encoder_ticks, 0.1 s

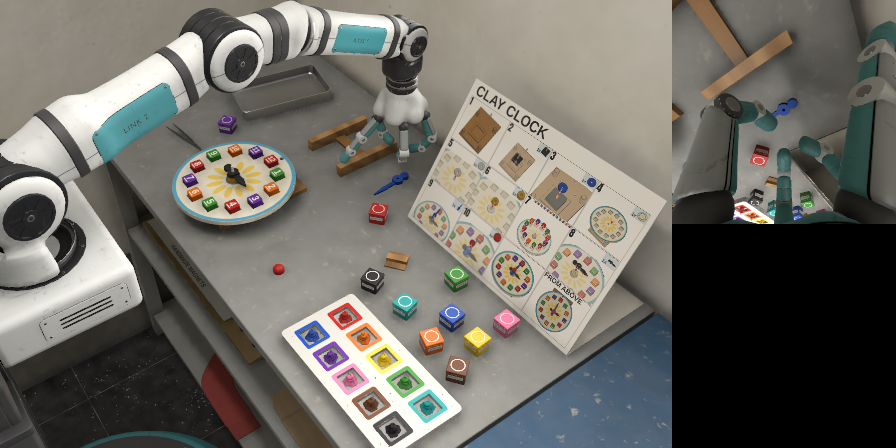R joints -7 73 42 0 65 92, 786 95 861, -1 0 -100, 9 -100 0, 36, tips 0 -26 133, 112 -36 130, 16 21 132, -15 21 132, -113 -37 129. Torso joints 718. Base. Camera -1 -877 1838, 39 61 -69, 82 -57 -3
1964,2878,2527,2050,2792,3095,36,0,-26,133,112,-36,130,16,21,132,-15,21,132,-113,-37,129,718,0,0,2048

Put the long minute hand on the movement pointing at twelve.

1965,2915,2501,2047,2773,3103,36,0,-25,132,113,-37,129,15,20,132,-15,21,132,-113,-37,129,718,0,0,2048
